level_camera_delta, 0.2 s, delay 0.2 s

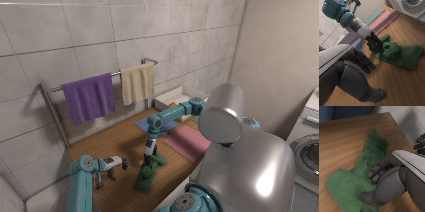R -47 722 628, 12 97 20, -51 24 -83, 35, tips 15 22 125, 21 71 126, 4 72 126. L -203 674 492, 10 99 14, -60 17 -78, 50, tips 15 -14 125, 21 -79 126, 4 -79 126. Base. Camera 762, -1 51 86, 100 1 0

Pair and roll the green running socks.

R501475501491500506525t500487500i500513500m500513500 L500500500500500500499t500500500i500500500m500500500
